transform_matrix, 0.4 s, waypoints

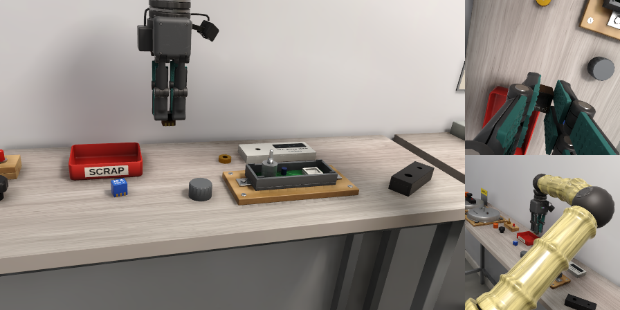R 756 158 973, -1 0 -100, -98 18 1, 17. Camera 126 376 1183, 80 -44 -40, -45 -89 7
matrix: -0.181 -0.983 -0.006 0.756 -0.983 0.181 0.002 0.158 0.000 0.007 -1.000 0.973; gripper: 0.017

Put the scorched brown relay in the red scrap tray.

matrix: -0.190 -0.982 0.002 0.805 -0.982 0.190 0.001 0.244 -0.002 -0.002 -1.000 0.960; gripper: 0.000
